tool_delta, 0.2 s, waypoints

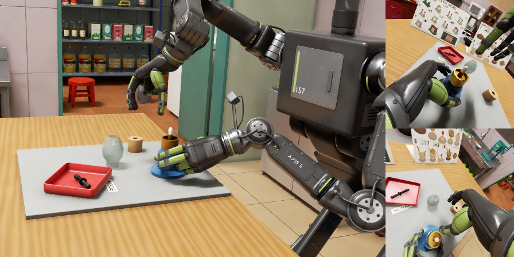R -95 291 1122, -2 99 -11, -84 4 54, 70, tips 15 4 124, 24 89 125, 6 89 125, -10 40 66, -21 39 60. L -23 404 1091, -68 49 55, 63 0 78, 73, tips 15 -2 124, 23 -91 126, 6 -90 126, -10 -41 60, -22 -40 55. Base. Camera 459, 2 29 96, 100 -7 0

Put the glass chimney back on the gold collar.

R506529498505504458500t500500500i500501500m500500500r500500500l500500500 L498501487500500500497t500499500i500502500m500500500r500501505l501501504 B500500500
